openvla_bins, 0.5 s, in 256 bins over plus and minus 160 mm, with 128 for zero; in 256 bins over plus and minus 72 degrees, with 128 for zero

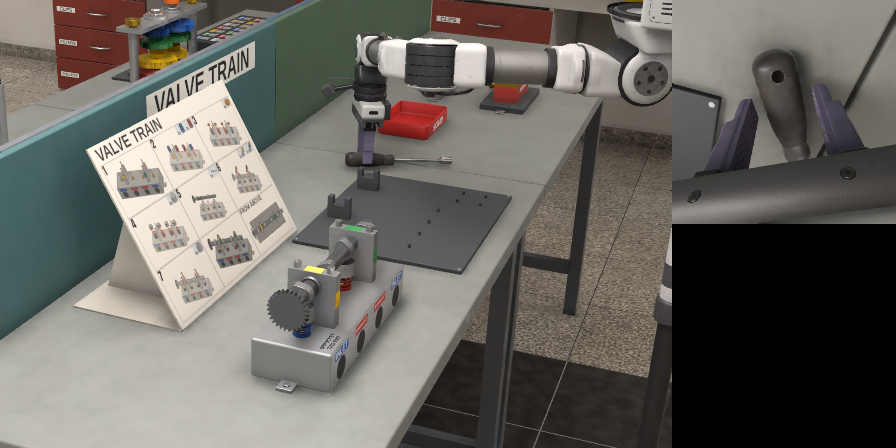R 60 -148 2349, -6 92 39, -16 -39 91, 46. Base. Camera 1671, 3 -92 -39

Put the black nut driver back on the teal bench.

127 134 131 128 128 128 15 128 128 128
